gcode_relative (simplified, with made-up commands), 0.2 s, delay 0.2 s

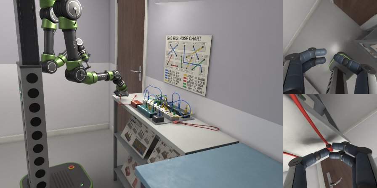R 546 -5 874, 26 57 -78, -70 67 26, 0, tips 0 -9 129, 12 12 131, -12 4 129. L 358 342 1058, 11 33 -94, 48 -84 -24, 16, tips 0 17 130, 12 -16 131, -12 -16 130. Base. Camera -283 -1559 1334, 54 81 -24, 84 -54 3

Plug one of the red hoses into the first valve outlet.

T1 G91 G1 X-5.0 Y0.5 Z-4.5 A-0.9 B-1.7 C4.5 S0.6
